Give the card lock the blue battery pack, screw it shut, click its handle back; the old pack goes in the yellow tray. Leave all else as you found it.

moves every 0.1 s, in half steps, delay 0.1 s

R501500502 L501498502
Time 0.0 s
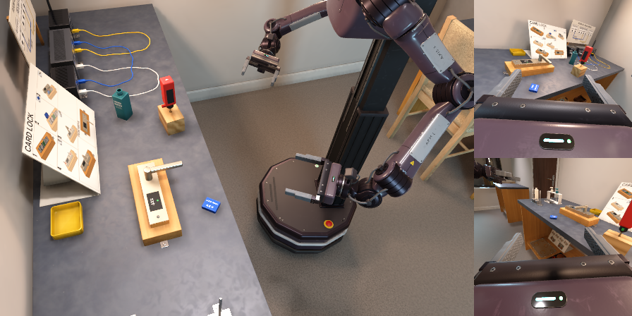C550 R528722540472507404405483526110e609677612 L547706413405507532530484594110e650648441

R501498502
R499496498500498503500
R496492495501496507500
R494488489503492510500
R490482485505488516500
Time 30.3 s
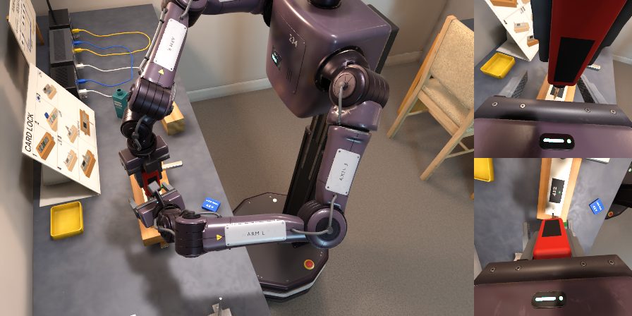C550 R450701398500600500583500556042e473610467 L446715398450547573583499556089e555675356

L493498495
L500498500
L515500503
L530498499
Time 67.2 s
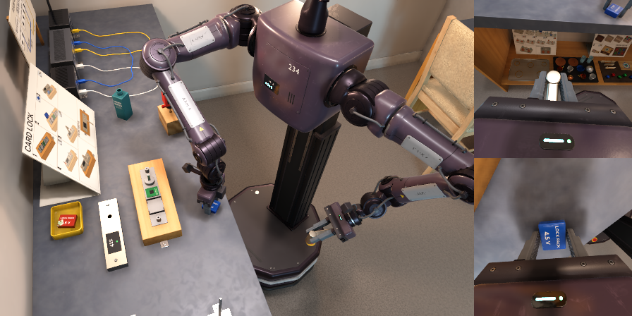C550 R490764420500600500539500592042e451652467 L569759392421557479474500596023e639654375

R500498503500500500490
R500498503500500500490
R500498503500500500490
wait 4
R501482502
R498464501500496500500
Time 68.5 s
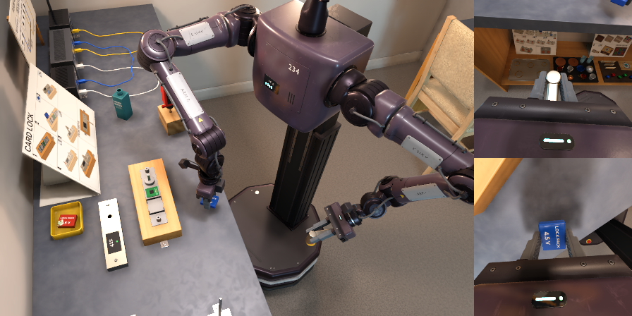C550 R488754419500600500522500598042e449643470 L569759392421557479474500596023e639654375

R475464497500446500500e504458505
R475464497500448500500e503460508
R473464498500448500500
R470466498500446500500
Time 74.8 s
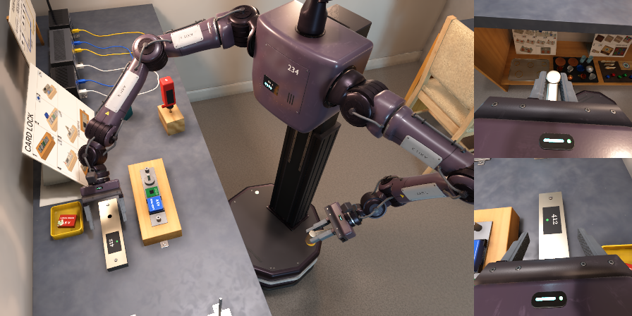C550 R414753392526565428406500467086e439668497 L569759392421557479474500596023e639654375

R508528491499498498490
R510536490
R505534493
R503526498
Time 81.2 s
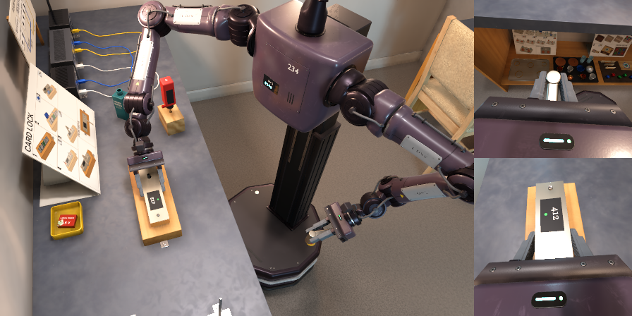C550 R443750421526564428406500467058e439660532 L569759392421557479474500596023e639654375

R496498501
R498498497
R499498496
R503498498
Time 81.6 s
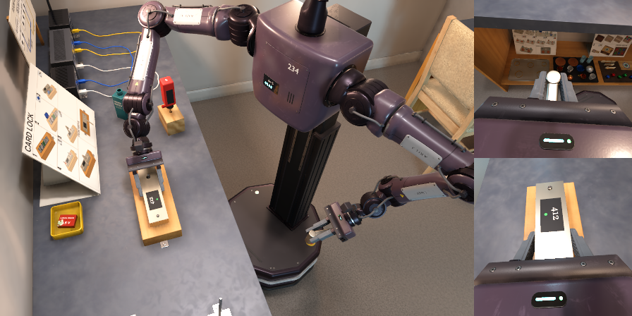C550 R442750420526564428406500466058e439660531 L569759392421557479474500596023e639654375

R506496501
hold
R499498506
hold
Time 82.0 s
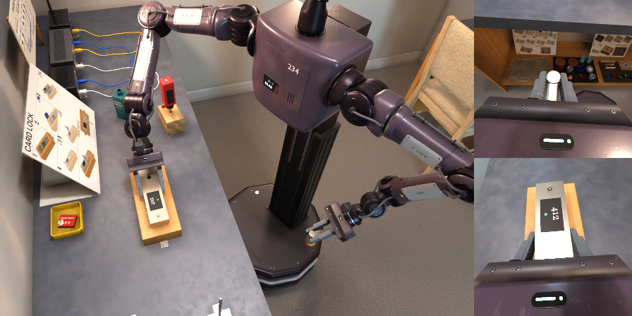C550 R443750420526564428406500466058e439660532 L569759392421557479474500596023e639654375

R501498504
hold
hold
R501498502
R501500502
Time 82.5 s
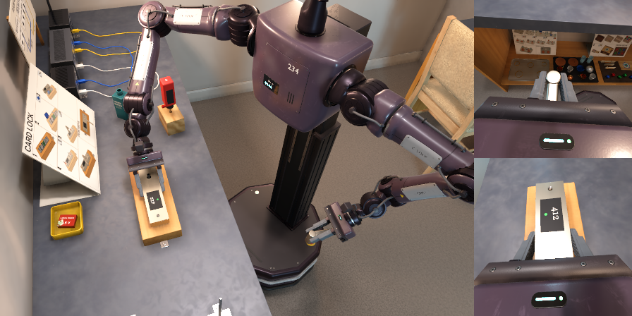C550 R443750421526564428406500466058e439660532 L569759392421557479474500596023e639654375

R501502502
R502504503
R501504502
R501504502500500500500
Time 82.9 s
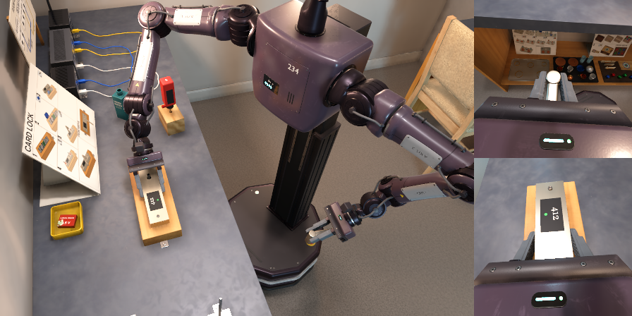C550 R443751421526564427406500467058e439661531 L569759392421557479474500596023e639654375

hold
hold
R501498502
hold
hold
hold
R501498502500500500518
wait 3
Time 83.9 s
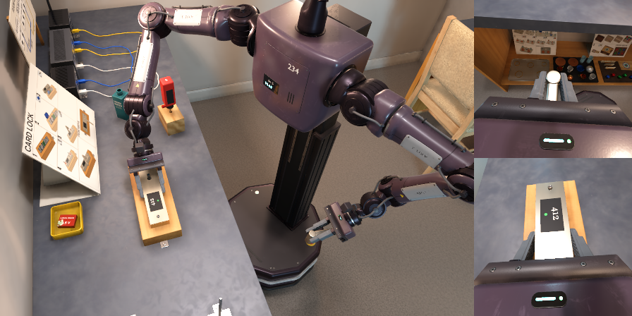C550 R443751420526564428406500467058e439661531 L569759392421557479474500596023e639654375

hold
hold
hold
hold
R498476507
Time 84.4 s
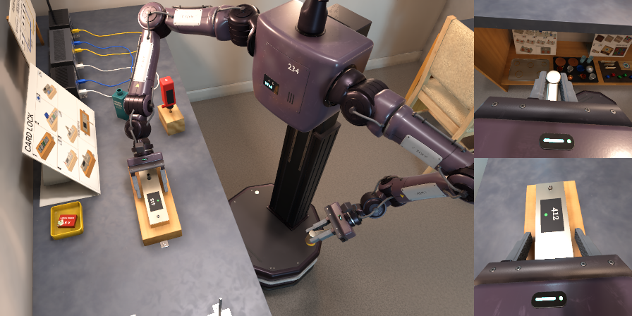C550 R443751420526564428406500467076e439661531 L569759392421557479474500596023e639654375

R497452515501500502500
R494436535508494504503
R493432556519488508504
R488448586531482514500
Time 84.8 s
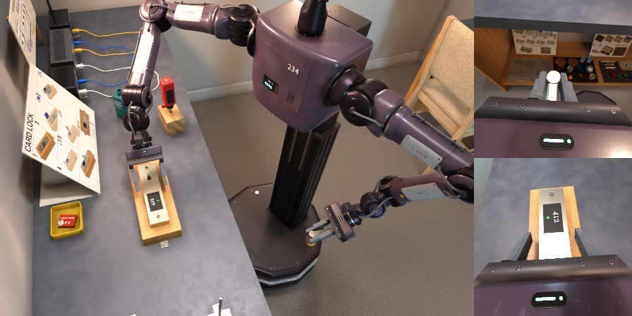C550 R442741426526568431407500464076e441654539 L569759392421557479474500596023e639654375

R485470611540474519500
R484492622543472522500
R483504618540474522500
R487510594532480518500
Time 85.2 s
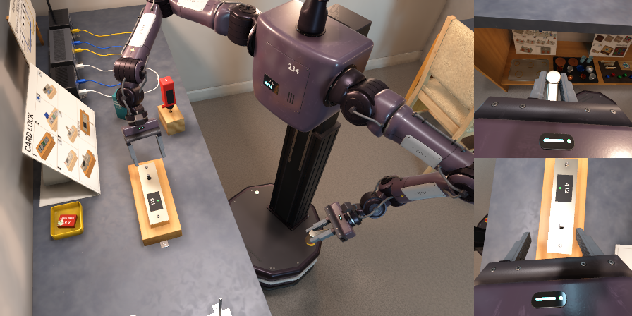C550 R438735449524587458415499448080e444648546 L569759392421557479474500596023e639654375

R490508564523486513500
R496504534512492506500
hold
hold
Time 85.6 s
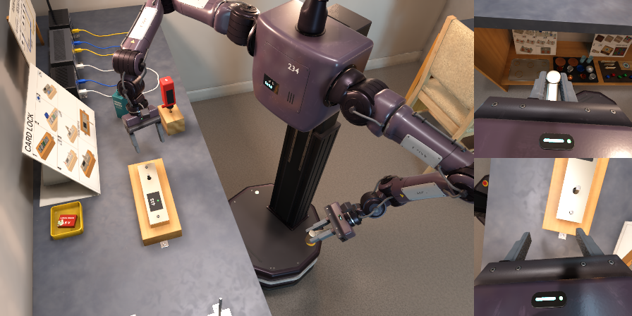C550 R436737460520594472419500441080e444647547 L569759392421557479474500596023e639654375

R501500502
Re498490494
R501492502 L501492502
R501480502e498480497 L501480502e500480500
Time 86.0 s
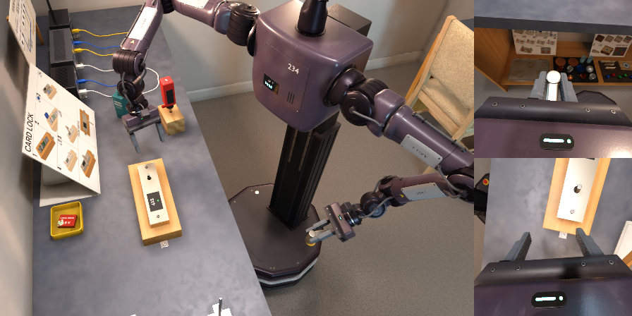C550 R436737460521594472420500441080e444646546 L569759392421557479474500596023e639654375

R501468502e498466497 L501466502e500468500
R500456503e498456497 L501456502e500458500
R500448503e499456498 L501450502e500450500
R501444502e499454498 L501444502e501444502
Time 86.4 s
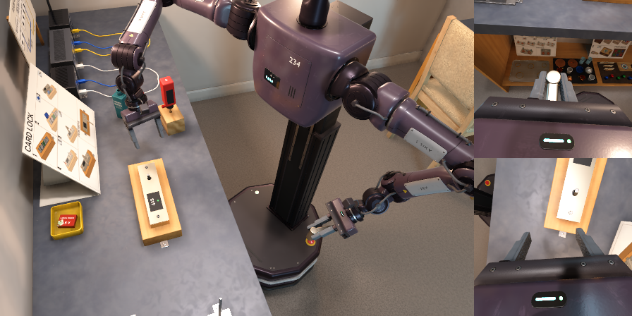C550 R436729460521594472419500441080e444637547 L569751392421557478474500596023e639645375

R501448502e499454498 L502446503e501446502
R501454502e498454497 L501452502e500454500
R501454502e498454497 L501456502e500456500
R501456502e499454496 L501458502e500458500
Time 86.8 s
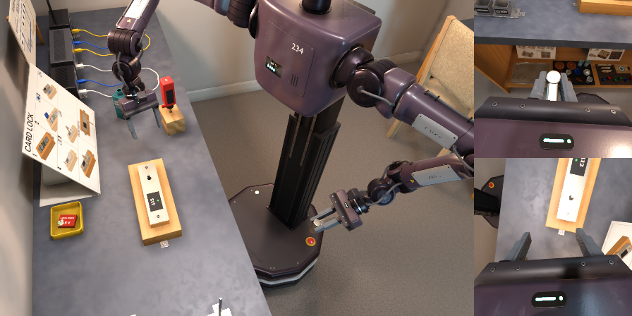C550 R436718460521594472419500441080e444627547 L569740392421557479474500596023e639634375

R501456502e498456497 L501456502e500456500
R501456502e498456497 L501454502e500456500
R502456503e498456497 L501454502e500454500
R501452502e498454497 L501454502e500454500
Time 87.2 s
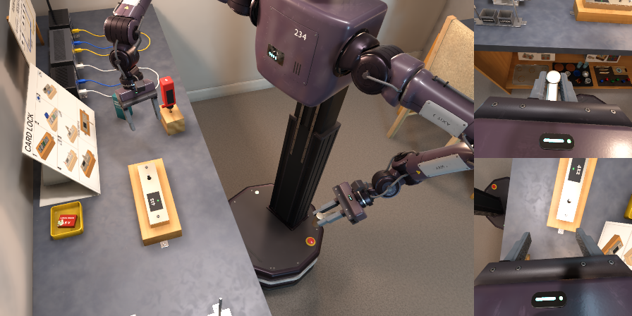C550 R436708460521594472420500441080e444617547 L568730392421557478474500596023e639624375

R501456502e498456494 L501458502e499458498
R501466502e497458492 L501466502e499468498
R501480502e498472494 L501478502
hold
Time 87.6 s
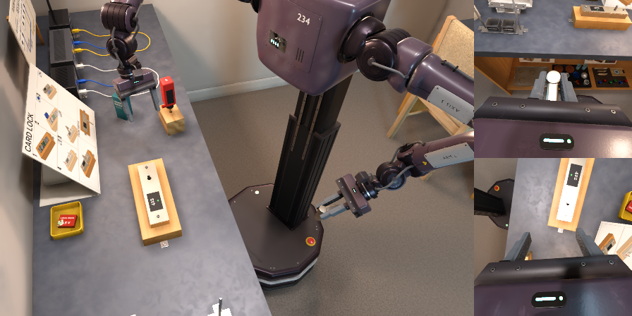C550 R436700460521594472420500441080e444609546 L569722392421557479474500596023e639617375

L501498502
hold
hold
hold
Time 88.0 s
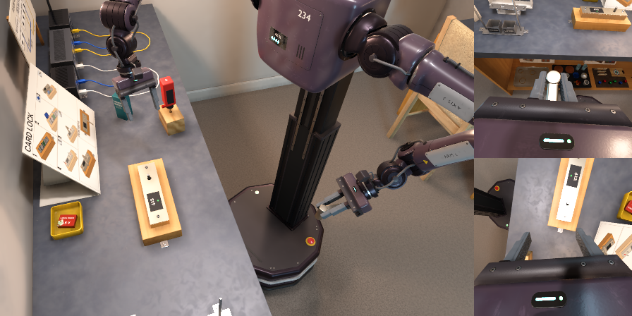C550 R436699460521594472420500441080e444609546 L569722392421557479474500596023e639617375

B500501498
B501503488
B502508472
B504513456
B505516444
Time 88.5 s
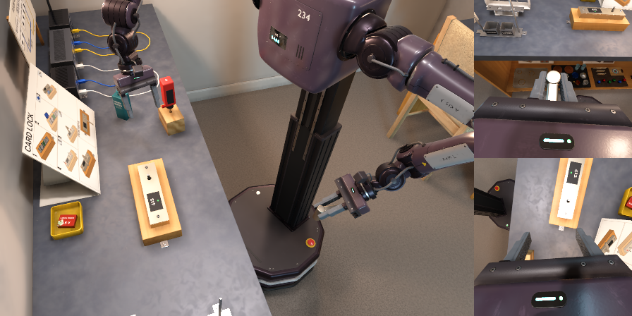C550 R436699464519594471417500444080e447609549 L566722390420557482478500597023e635617370

B506518436
B506519434
B505518438
B504515446
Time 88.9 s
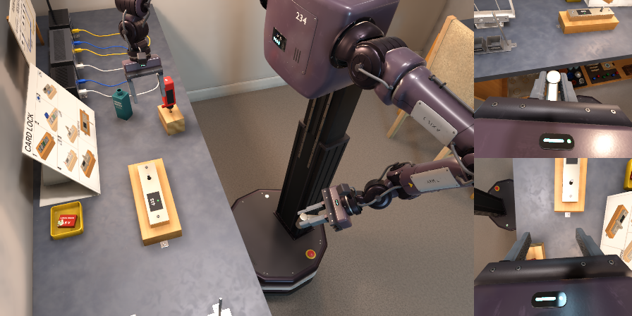C550 R438699482513594468407500462080e470609565 L550722383418557499498500600023e611617347

B503511459
B502507474
hold
hold
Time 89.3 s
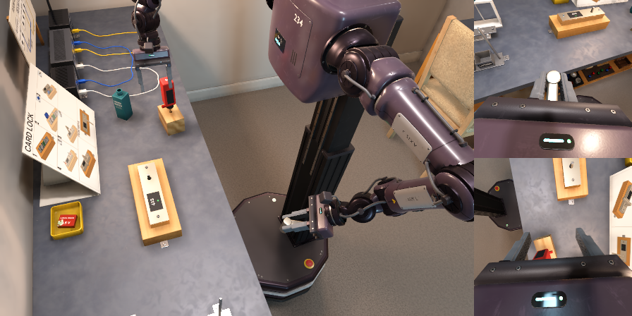C550 R441699491509594467404500473080e479609569 L541722380418557508509500600023e601617340

hold
hold
hold
hold
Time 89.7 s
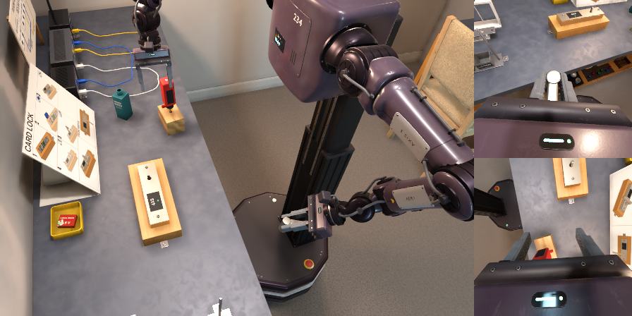C550 R441699491510594467404500473080e479609569 L541722381418557508509500600023e601617341

R505496516507496502500
R508494537514492504500
R513496561521486507500
R515500577529482511500
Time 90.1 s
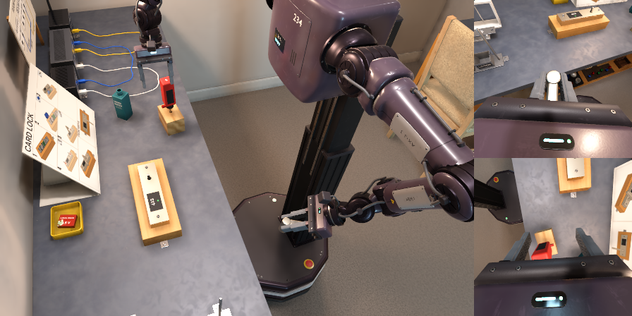C550 R442699499508597476406500467080e480608571 L541722381418557508509500600023e601617341

R515514577530480512500
R513526569528482513500
R508528549523486510500
R506522531515490506500
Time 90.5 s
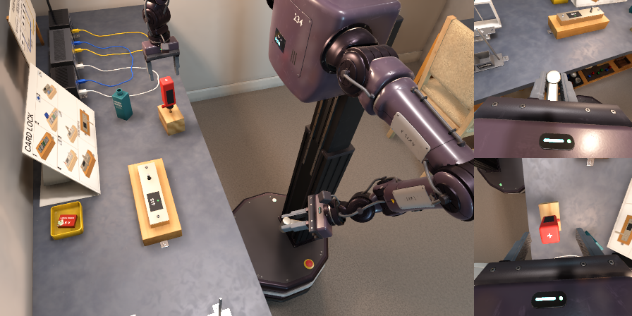C550 R445703513501600497411500455080e482609572 L541722381418557508509500600023e601617341

R504510515
R502502506
hold
hold
R503520500501500502488
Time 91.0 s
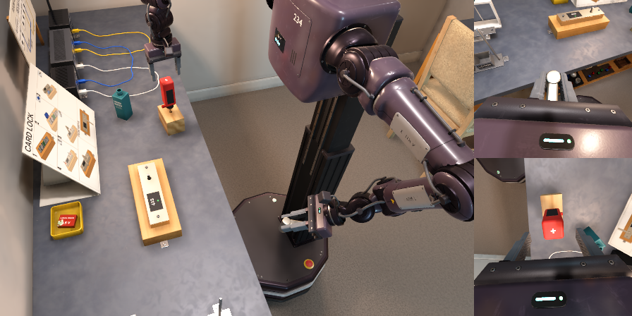C550 R445705515500600500412500453080e482609572 L541722381418557508509500600023e601617341

R503544500501500502486
R501556502501500502500
R501560502
R502560503
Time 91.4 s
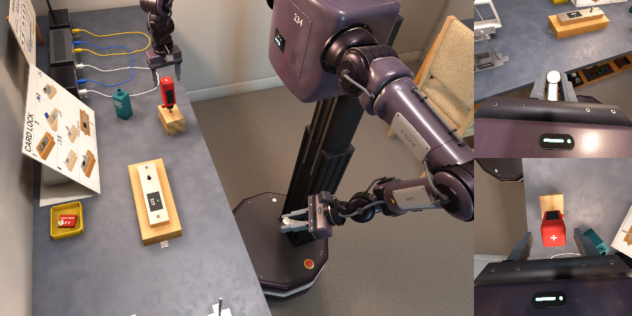C550 R445715515500600501412500453066e479611570 L541722381418557508509500600023e601617341

R505554503500500500500
R504538502
R503524500
hold
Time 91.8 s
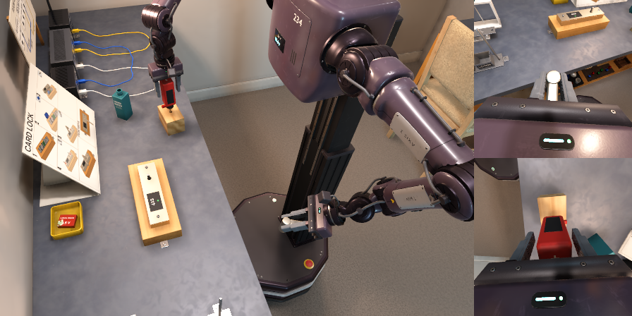C550 R445725515500600501412500453066e476614567 L541722381418557508509500600023e601617341

hold
R501498502
R501500502500500500460
R501500502500500500460
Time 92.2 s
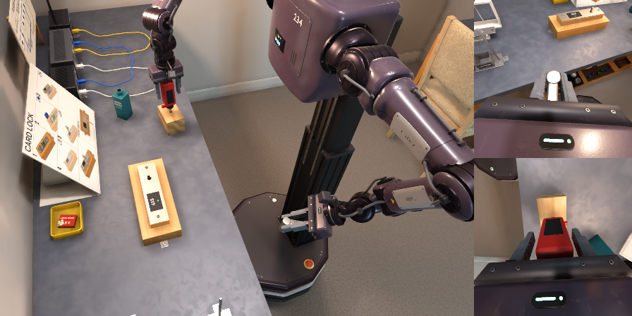C550 R445726515500600501412500453066e476614567 L541722381418557508509500600023e601617341

R501498502500500500460
hold
R503498500500500500460
R503500500500500500460
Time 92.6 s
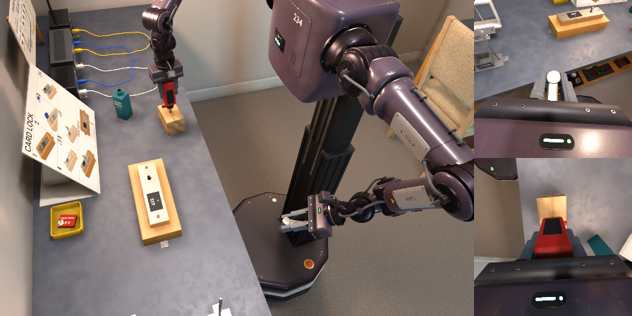C550 R445726515500600501412500453042e476614567 L541722381418557508509500600023e601617341

R503500500500500500490
R503500500500500500490
R503500500500500500490
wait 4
R501476502497500500500
R501450502
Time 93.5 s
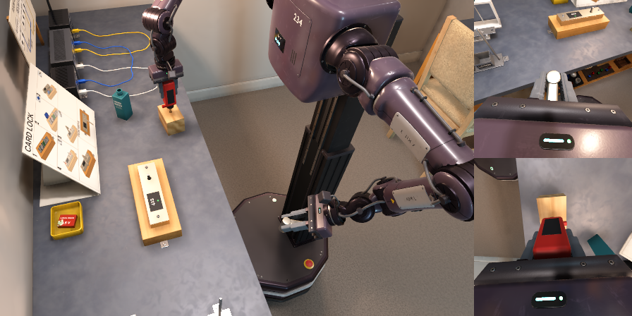C550 R445726515500600501412500453042e477614568 L541722381418557508509500600023e601617341

R500420500
R502402499
R502398486
R503408465
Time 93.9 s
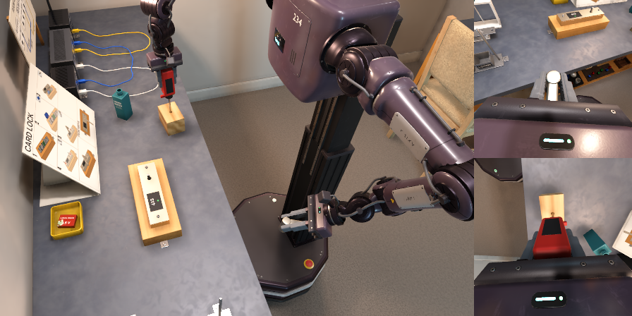C550 R445711515500600500412500453042e481611572 L541722381418557508509500600023e601617341

R503444426
R504480392
R505498377e419478404
R507500373
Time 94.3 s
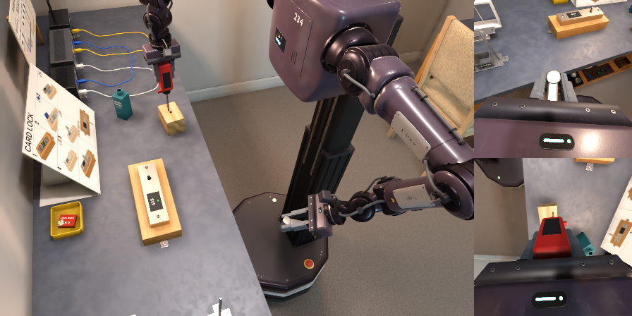C550 R446699497500600501412500453042e469606558 L541722381418557507509500600023e601617341

R507498377
R512498379e448486386
R509498379e459476380
R506498378e469490377
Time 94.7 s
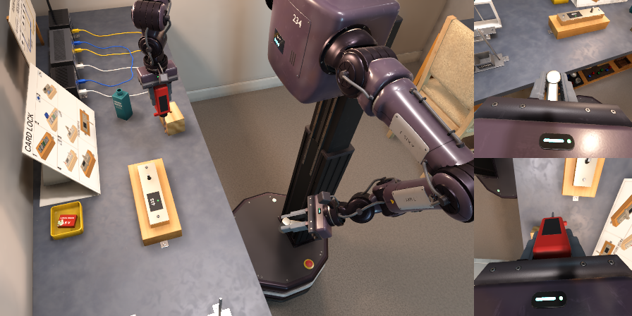C550 R447699469500600501412500453042e457603533 L541722381418557508509500600023e601617341

R506500378e480504381
R506500378e491504382
R507498380
R507498380
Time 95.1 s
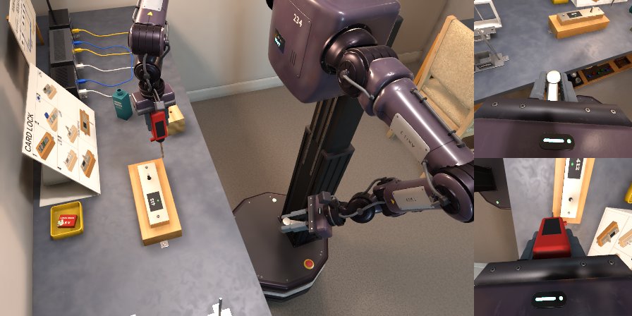C550 R448700442500600501412500453042e455604506 L541722380418557508509500600023e601617341

R508498381e526494375
R508498381e539496372
R505496384e550508376
R505500394
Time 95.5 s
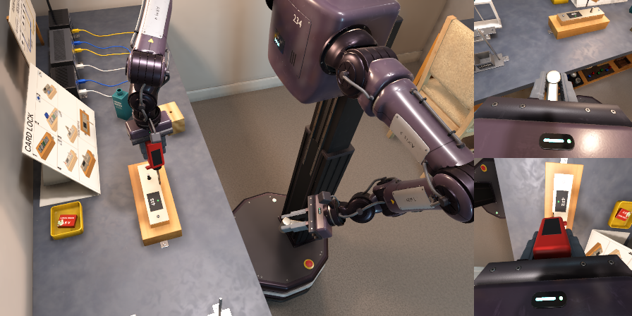C550 R450701414500600501412501453042e463604479 L541722381418557508509500600023e601617341

R504498418
R502498448
R500496477
hold
